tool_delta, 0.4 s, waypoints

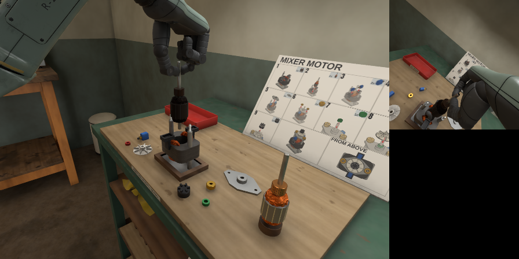R -27 100 476, 5 100 4, 73 -6 68, 0, tips 22 44 128, 25 65 130, 8 54 76, -14 51 68. Camera 350, 1 43 90, 100 -2 0

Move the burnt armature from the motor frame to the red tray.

R500500496500500500500t502512494i502489493m500500500r500500500
